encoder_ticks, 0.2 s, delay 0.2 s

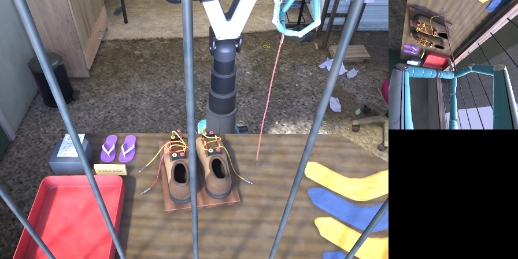R joints 144 -2 -114 76 -72 102 -113, 524 22 1331, 44 -51 -74, 87 2 50, 0, tips 0 -4 166, 6 4 168, -4 2 167. Torso joints 397. Base. Camera 1298 -304 1835, -69 8 -72, 14 99 -2
3687,2029,753,2912,1227,3212,768,0,0,-4,166,6,4,168,-4,2,167,397,0,0,2048

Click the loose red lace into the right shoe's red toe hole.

3672,1964,766,2838,1230,3221,763,26,0,15,153,-19,-11,148,20,-11,149,397,0,0,2048
